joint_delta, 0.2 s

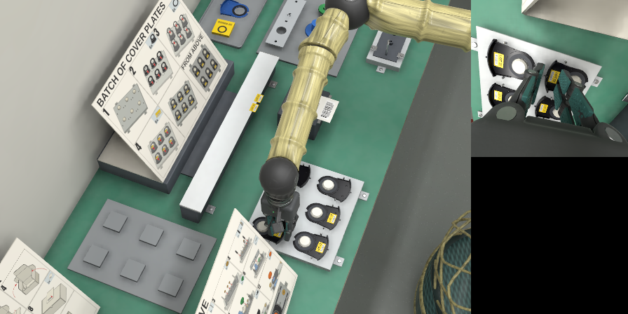R joints 94 22 80 93 96 80 4, 751 51 50, -4 3 -100, 91 -42 -5, 29. Torso joints 580. Base. Camera 828 912 1716, 2 -54 -84, -100 3 -4

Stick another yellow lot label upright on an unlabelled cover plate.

R493500497505496491505494 B500500500
